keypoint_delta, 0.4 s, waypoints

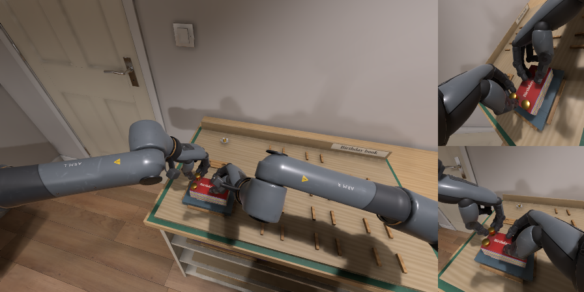R -12 465 325, -59 79 16, 26 0 96, 14, tips 17 32 124, 25 62 124, 6 62 124, -13 40 66. L -69 460 362, 0 100 0, -75 0 -67, 12, tips 17 -32 123, 25 -61 124, 6 -59 124, -14 -42 56. Base. Camera 558, 0 68 73, 100 0 0

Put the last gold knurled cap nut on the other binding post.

R500502500500500496502501504t500500500i500500500m500502502r500500501 L500504501509500508491500492t501490497i500504499m500504498r500500501 B500500500
